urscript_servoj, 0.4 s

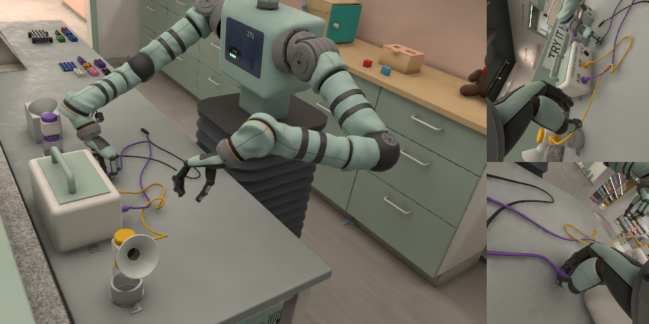R joints 56 13 -41 52 109 -96 -54, 493 -11 12, 1 1 -100, -40 92 0, 9, tips 13 28 104, 17 50 104, 3 50 105. L joints 1 67 1 120 86 -60 -8, 432 345 152, 33 8 -94, -67 72 -17, 26, tips 12 -20 105, 18 -59 105, 4 -59 105. Torso joints 316. Base. Camera 836 1027 708, -53 -68 -51, -82 56 11
servoj([0.9795, 0.2329, -0.7098, 0.8996, 1.9058, -1.6709, -0.9406]) # right
rq_move(225) # right
set_thumb([0.013, 0.028, 0.104]) # right
set_index([0.017, 0.050, 0.104]) # right
set_middle([0.003, 0.050, 0.105]) # right
servoj([0.0248, 1.1636, 0.0147, 2.0956, 1.4983, -1.0415, -0.1347]) # left
rq_move(172) # left
set_thumb([0.012, -0.020, 0.105]) # left
set_index([0.018, -0.059, 0.105]) # left
set_middle([0.004, -0.059, 0.105]) # left
set_torso([0.316])
set_base([0.000, 0.000, 0.0000])

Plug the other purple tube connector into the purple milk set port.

servoj([0.9759, 0.2292, -0.7080, 0.8900, 1.9042, -1.6658, -0.9525]) # right
rq_move(255) # right
set_thumb([0.019, 0.067, 0.079]) # right
set_index([0.016, 0.024, 0.090]) # right
set_middle([0.004, 0.035, 0.098]) # right
servoj([0.0264, 1.1641, 0.0142, 2.0947, 1.4992, -1.0420, -0.1346]) # left
